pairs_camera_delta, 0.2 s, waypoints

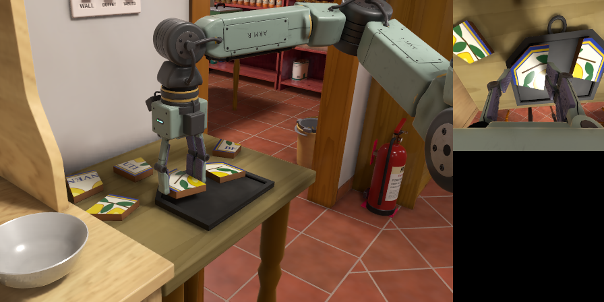R -85 50 768, -4 91 40, 70 -26 66, 62. Base. Camera 409, 4 -91 -41

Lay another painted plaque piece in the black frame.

position x=-1 y=+12 z=+5 grip=-9 | base forward=+0 left=+0 turn_left=+0.0
